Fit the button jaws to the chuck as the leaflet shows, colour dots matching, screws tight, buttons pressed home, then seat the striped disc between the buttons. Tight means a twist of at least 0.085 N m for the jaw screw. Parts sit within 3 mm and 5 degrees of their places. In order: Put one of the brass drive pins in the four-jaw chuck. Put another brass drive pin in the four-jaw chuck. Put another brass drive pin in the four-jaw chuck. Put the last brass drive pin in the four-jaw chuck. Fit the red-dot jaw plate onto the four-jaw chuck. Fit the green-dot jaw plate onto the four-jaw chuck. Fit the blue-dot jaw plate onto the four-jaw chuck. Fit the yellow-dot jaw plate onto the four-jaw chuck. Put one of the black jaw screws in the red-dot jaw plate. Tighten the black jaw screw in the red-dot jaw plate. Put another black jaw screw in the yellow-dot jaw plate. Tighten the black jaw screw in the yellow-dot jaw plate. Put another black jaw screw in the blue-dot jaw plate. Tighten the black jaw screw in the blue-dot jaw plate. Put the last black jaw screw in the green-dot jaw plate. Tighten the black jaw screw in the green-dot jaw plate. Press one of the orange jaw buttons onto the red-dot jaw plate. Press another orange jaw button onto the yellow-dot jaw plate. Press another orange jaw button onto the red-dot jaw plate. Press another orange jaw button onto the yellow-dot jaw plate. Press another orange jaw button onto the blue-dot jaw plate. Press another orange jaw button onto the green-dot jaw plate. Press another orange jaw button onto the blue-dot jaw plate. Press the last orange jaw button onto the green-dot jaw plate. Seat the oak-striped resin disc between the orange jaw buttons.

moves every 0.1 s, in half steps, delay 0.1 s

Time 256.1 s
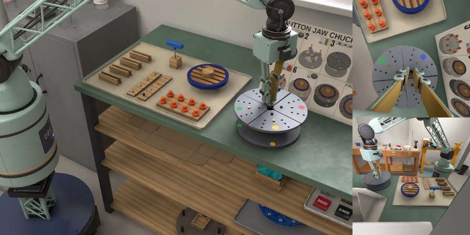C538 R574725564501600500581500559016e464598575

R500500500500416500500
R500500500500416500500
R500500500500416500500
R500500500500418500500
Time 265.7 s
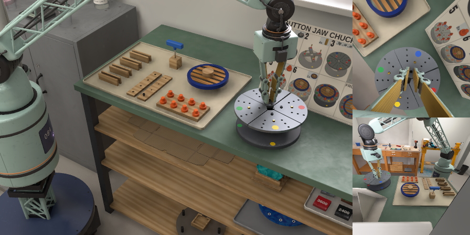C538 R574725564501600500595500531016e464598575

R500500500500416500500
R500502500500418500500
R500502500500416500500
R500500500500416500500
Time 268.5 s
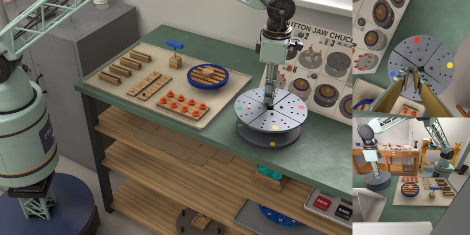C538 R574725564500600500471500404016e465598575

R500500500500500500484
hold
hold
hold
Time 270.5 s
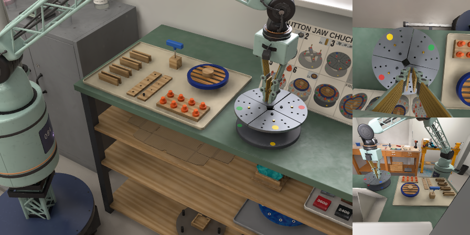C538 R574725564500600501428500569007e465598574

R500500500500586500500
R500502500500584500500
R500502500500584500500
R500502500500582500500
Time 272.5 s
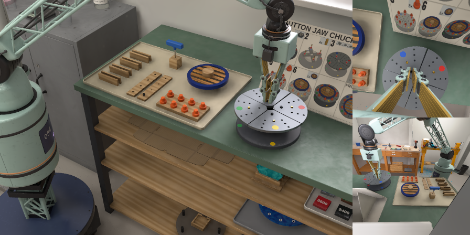C538 R574725564500600499580499440007e464598575

R500502500500584500500
R500502500499586498500
R502502499500586500500
R502502499500562500500
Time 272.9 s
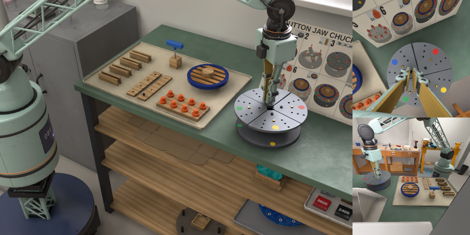C538 R574725564500600499531499405007e465598575

R502502499500528500500
hold
hold
R500500500500500500500
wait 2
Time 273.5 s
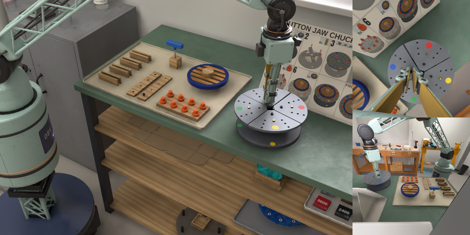C538 R574725564499600500510500401007e465599575

hold
R500500500500500500510
R500500500500500500508
hold
hold
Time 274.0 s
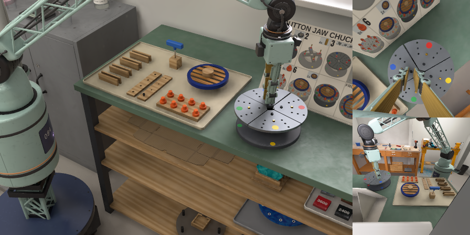C538 R574725564499600500510500401016e465599575

R500500500500494500500
R502500499500466500500
R502500499500434500500
R500502500500418500500
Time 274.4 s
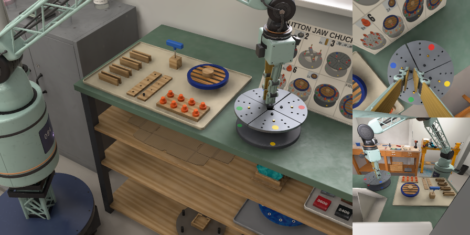C538 R574725564499600500526500403016e465599575

R500500500500416500500
R500500500500416500500
R500500500500416500500
R500500500500416500500
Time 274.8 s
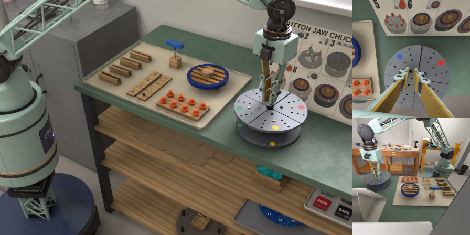C538 R574725564500600499576500435016e465599575

R500500500500416500500
R500500500500418500500
R500500500500418500500
R500500500500416500500
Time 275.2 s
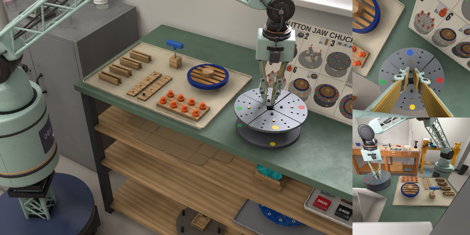C538 R575725564500600499599500489016e465598575

R500500500500416500500
R500502500500416500500
R498500501501416502500
R498500501501416502500
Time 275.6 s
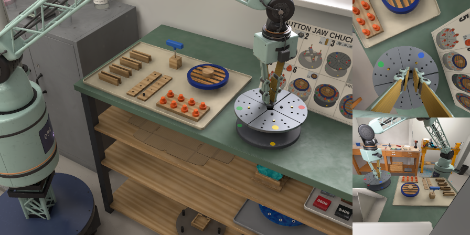C538 R575726564501600500588500548016e464598575

R500500500500416500500
R500500500500416500500
R500500500500418500500
R500500500500418500500
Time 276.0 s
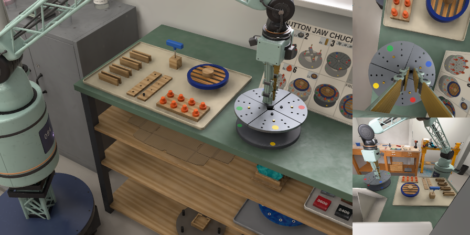C538 R574725564500600500545500589016e465598575

R500500500500416500500
R500500500500416500500
R500500500500416500500
R500500500500418500500
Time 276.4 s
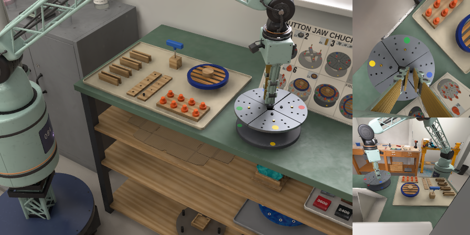C538 R574726564500600500487500599016e465598575

R500500500500416500500
R500500500500414500500
R500500500500414500500
R500500500500412500500
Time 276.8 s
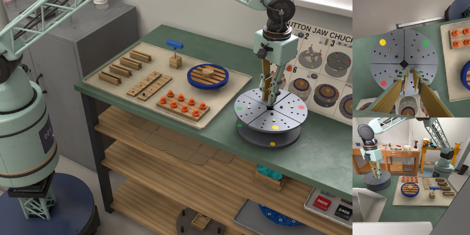C538 R574725564500600500432500574016e465598574

R502500499500412500500
R502500499500412500500
R500500500500414500500
R500500500500414500500
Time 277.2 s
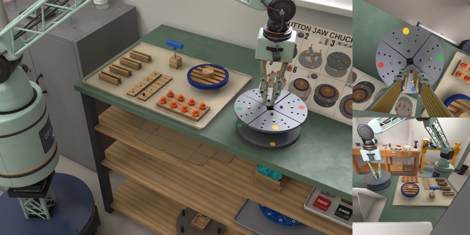C538 R575725564500600500402499520016e465599574

R500500500500414500500
R500500500500412500500
R500500500500412500500
R500498500500414500500
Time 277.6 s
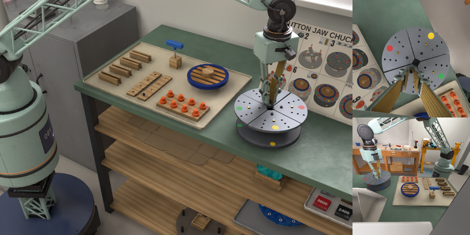C538 R574726564499600500409499458016e465599575

R500500500500414500500
R500500500500414500500
R500500500500414500500
R500500500500434500500
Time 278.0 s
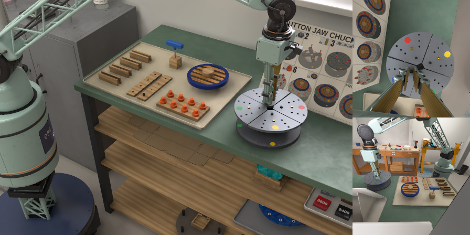C538 R574726564499600500450499413016e465599575

R500500500500468500500
hold
hold
R500500500500500500484
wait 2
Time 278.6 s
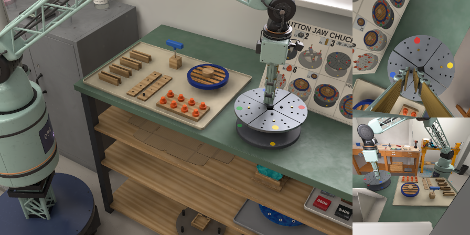C538 R574725564499600500470499404016e465599575

hold
hold
hold
R500500500500508500500
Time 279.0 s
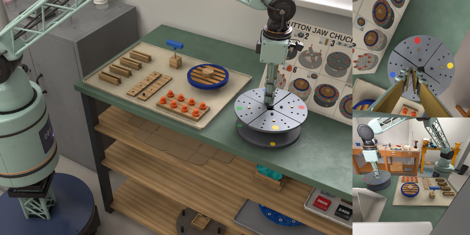C538 R574726564499600500471499404008e465599575

R500500500500538500500
R500500500500570500500
R500498500500586500500
R498498501500586500500
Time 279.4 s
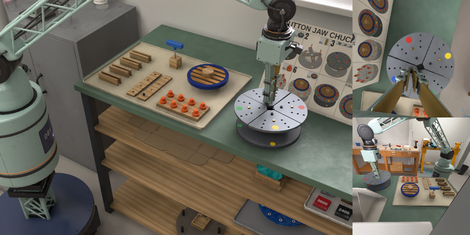C538 R574726564499600500441499420008e465599575

R498498501500586500500
R498498501500588500500
R500498500500586500500
R500498500500586500500
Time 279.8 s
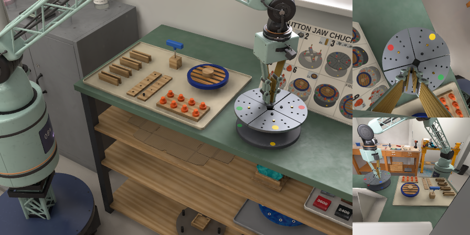C538 R574726564499600500405499470008e465599575

R500498500500586500500
R500498500500588500500
R500498500500588500500
R500498500500586500500
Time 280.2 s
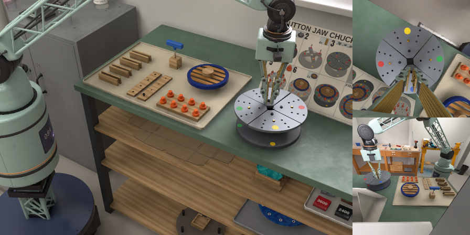C538 R574726564499600500405499531008e465599574

R500498500500586500500
R500498500500586500500
R500498500500588500500
R500498500500586500500
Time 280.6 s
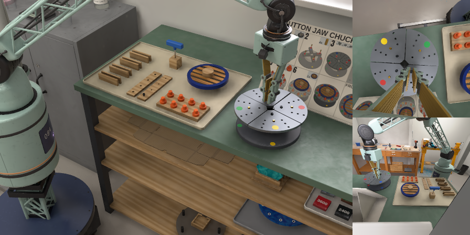C538 R574726564500600500441500581008e465599574

R500498500500586500500
R500498500500586500500
R500498500500588500500
R500498500500586500500
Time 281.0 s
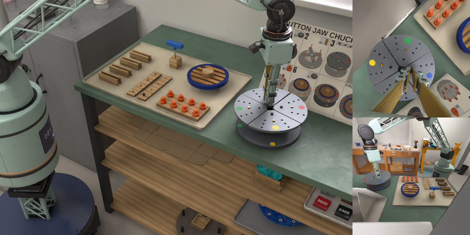C538 R574726564500600500500500600008e465598574

R500498500500584500500
R500498500500584500500
R500498500500584500500
R500500500500584500500
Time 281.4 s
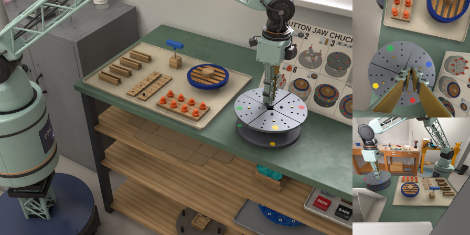C538 R574726564500600500557500582008e465598574

R500500500500584500500
R500500500500584500500
R500500500500582500500
R500500500500582500500
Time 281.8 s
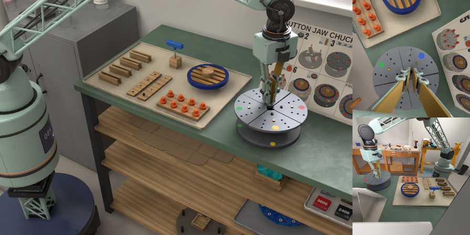C538 R574726564500600500594500535008e465598575

R500500500500584500500
R500500500500584500500
R500500500500584500500
R500500500500584500500
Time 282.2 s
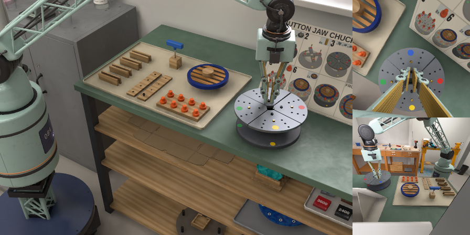C538 R574726564500600500597500476008e465598575

R500500500500584500500
R500500500500582500500
R500500500500582500500
R500500500500584500500
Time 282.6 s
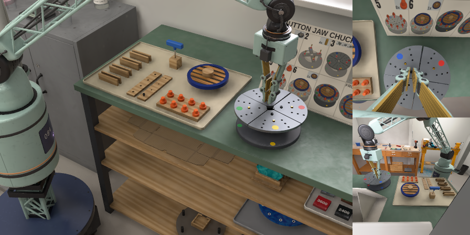C538 R574726564500600500567500426008e465598575

R500500500500586500500
R500500500500582500500
R500500500500552500500
R500500500500520500500
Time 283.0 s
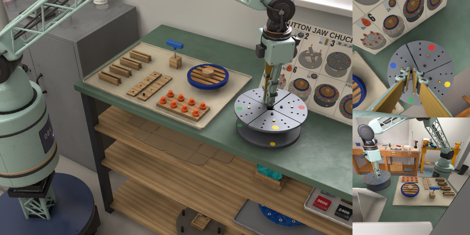C538 R574726564500600500514500401008e465599575

hold
hold
R500500500500500500510
R500500500500500500507
hold
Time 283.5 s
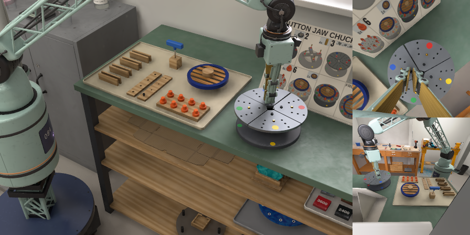C538 R574726564500600500511500401009e465599575

hold
R500500500500494500500
R500498500500466500500
R500500500500434500500
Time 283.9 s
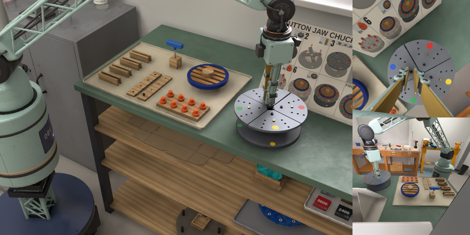C538 R574726564500600500515500401016e465599575

R500500500500416500500
R500500500500412500500
R500500500500412500500
R498500501500414500500
